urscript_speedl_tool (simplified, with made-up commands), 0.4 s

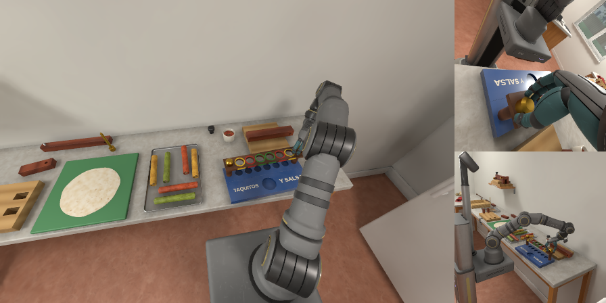R 281 522 453, 0 100 0, -66 0 -75, 33, tips 13 16 105, 18 62 105, 3 62 105. Base. Head -10 50. Camera 630, 0 77 64, 100 0 0

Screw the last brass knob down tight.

speedl(in_tool([0.000, 0.003, 0.001, 0.00, -0.01, 0.00]), a=5)
rq_move(180)
set_thumb([-0.001, 0.015, 0.000])
set_index([0.000, -0.012, 0.000])
set_middle([0.000, -0.008, 0.000])
set_base([0.000, 0.000, 0.000])
set_head([0.00, 0.00])
